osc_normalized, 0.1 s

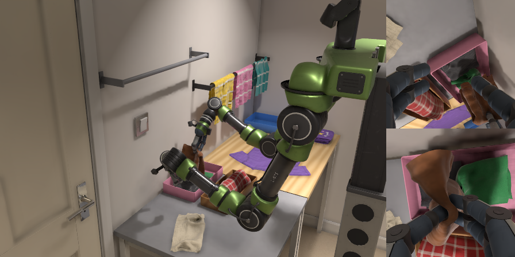R 656 -181 189, 18 18 -97, 2 -98 -19, 0, tips 0 -9 144, 12 5 146, -12 5 146. L 626 71 177, 17 -49 -85, 81 -42 41, 50, tips 0 34 145, 12 -33 147, -12 -33 147. Base. Camera -125 1218 951, 46 -81 -37, -87 -50 1

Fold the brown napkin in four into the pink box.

[0.003, 0.031, -0.009, 0.088, 0.022, 0.005, 1.00, 0.000, 0.000, 0.000, 0.000, 0.000, 0.000, 0.000, 0.000, 0.000, 0.000, 0.000, 0.000, 0.000, 0.000, 0.000, 0.20, 0.000, 0.000, 0.000, 0.000, 0.000, 0.000, 0.000, 0.000, 0.000, 0.000, 0.000, 0.000]
